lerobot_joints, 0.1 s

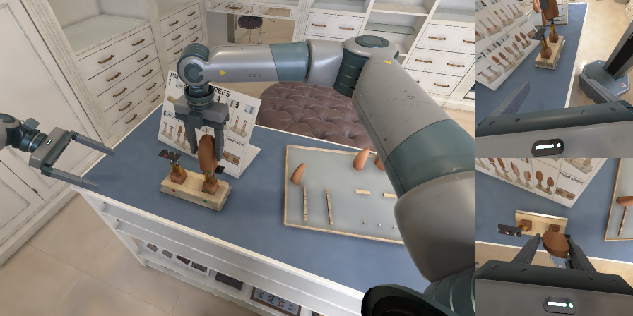R joints 92 27 -92 99 -88 88 111, 609 -96 207, 0 1 -100, -63 -77 0, 70. L joints 77 30 -90 37 139 -90 73, 721 221 134, -24 -75 -62, -95 30 0, 128. Torso joints 808. Base. Head -19 46. Camera 134 -26 674, 65 -23 -72, -33 -95 0
{"right_j1.pos": 92.2, "right_j2.pos": 27.4, "right_j3.pos": -92.2, "right_j4.pos": 99.1, "right_j5.pos": -88.4, "right_j6.pos": 88.0, "right_j7.pos": 110.9, "right_grip.pos": 54, "left_j1.pos": 76.7, "left_j2.pos": 29.8, "left_j3.pos": -89.5, "left_j4.pos": 37.1, "left_j5.pos": 138.5, "left_j6.pos": -89.8, "left_j7.pos": 73.5, "left_grip.pos": 100, "t1.pos": 808.1, "forward.pos": 0.0, "left.pos": 0.0, "turn_left.pos": 0.0, "pan.pos": -19.1, "tilt.pos": 45.9}

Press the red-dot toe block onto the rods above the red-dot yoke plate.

{"right_j1.pos": 95.9, "right_j2.pos": 27.3, "right_j3.pos": -90.0, "right_j4.pos": 98.6, "right_j5.pos": -84.5, "right_j6.pos": 91.6, "right_j7.pos": 110.5, "right_grip.pos": 54, "left_j1.pos": 76.7, "left_j2.pos": 29.8, "left_j3.pos": -89.5, "left_j4.pos": 37.1, "left_j5.pos": 138.5, "left_j6.pos": -89.8, "left_j7.pos": 73.5, "left_grip.pos": 100, "t1.pos": 808.2, "forward.pos": 0.0, "left.pos": 0.0, "turn_left.pos": 0.0, "pan.pos": -19.1, "tilt.pos": 45.9}
